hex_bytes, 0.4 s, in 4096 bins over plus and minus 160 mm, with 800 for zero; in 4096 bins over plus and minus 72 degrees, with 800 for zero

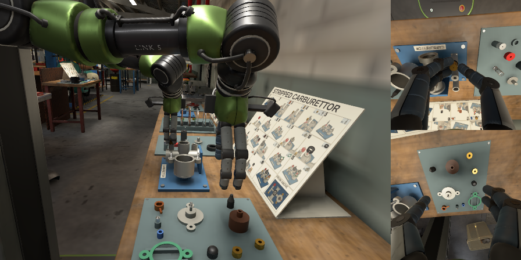R 67 185 398, 0 100 0, 7 0 -100, 99, tips 0 -59 145, 12 57 147, -12 57 147. L -64 243 714, 1 100 0, 7 0 100, 8, tips 0 12 145, 12 -13 147, -12 -14 146. Base. Camera 331, 2 28 96, 100 -6 0

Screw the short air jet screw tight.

8008008008008008003688008008008008008008008008008127FF80B7F77FB6BAFFF8007A97D380083F7DC8008417E8800800800
